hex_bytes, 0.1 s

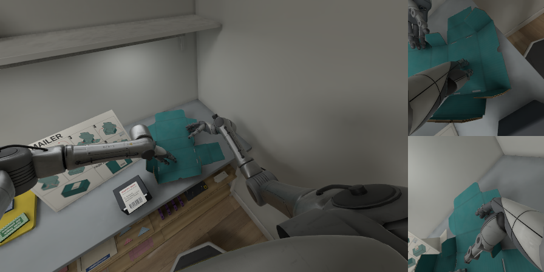R -88 626 604, -93 26 -28, -17 36 92, 99, tips 9 -6 134, 25 108 136, 6 109 135, -11 109 131. L -245 677 393, -37 88 -28, -70 -47 -55, 39, tips 30 -105 101, 29 -155 104, 5 -166 110, -19 -157 105. Base. Head -19 48. Camera 722, 0 74 67, 100 0 0

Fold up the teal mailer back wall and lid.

7E17B28187FC80E7F00C0800800800800800800800800800800800800800800800800800800C2F800800800800800800800800800800800800800800800800800
